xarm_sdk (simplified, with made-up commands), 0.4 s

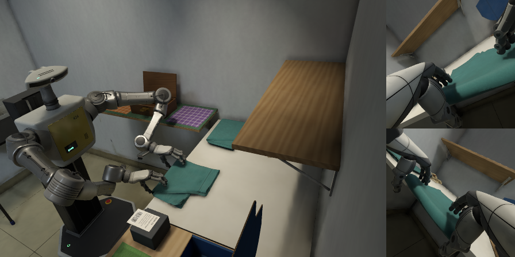R 560 29 15, 46 21 -86, 78 36 51, 85, tips 10 1 134, 25 101 135, 7 101 135, -11 101 132. L 577 207 14, 50 7 -86, -85 -12 -51, 85, tips 10 -1 134, 25 -101 136, 7 -101 135, -11 -102 131. Base. Camera 1186 -718 904, -39 76 -52, 91 40 -10
right.set_servo_cartesian([559.7, 28.9, 15.0, 149.4, 0.2, 114.8])
right.set_gripper_position(694)
right.move_thumb(10.4, 0.5, 134.0)
right.move_index(25.2, 101.3, 135.4)
right.move_middle(6.8, 101.4, 135.4)
right.move_ring(-11.3, 101.2, 131.5)
left.set_servo_cartesian([576.6, 207.2, 14.3, -149.5, 0.0, -82.0])
left.set_gripper_position(693)
left.move_thumb(10.4, -0.6, 134.0)
left.move_index(25.0, -101.3, 135.8)
left.move_middle(6.7, -101.4, 135.3)
left.move_ring(-11.2, -101.9, 131.3)
base.move(0.0, 0.0, 0.0)

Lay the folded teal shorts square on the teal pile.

right.set_servo_cartesian([571.5, 35.5, 5.3, 145.2, 0.0, 115.8])
right.move_thumb(10.6, 1.3, 134.0)
right.move_index(25.3, 101.8, 135.3)
right.move_middle(6.8, 102.0, 135.2)
right.move_ring(-11.3, 101.3, 131.5)
left.set_servo_cartesian([591.2, 205.6, 3.9, -145.3, 0.0, -79.8])
left.set_gripper_position(692)
left.move_thumb(10.6, -1.3, 134.0)
left.move_index(25.0, -101.6, 135.8)
left.move_middle(6.9, -101.7, 135.3)
left.move_ring(-11.2, -102.1, 131.2)
base.move(-0.1, 0.0, 0.0)
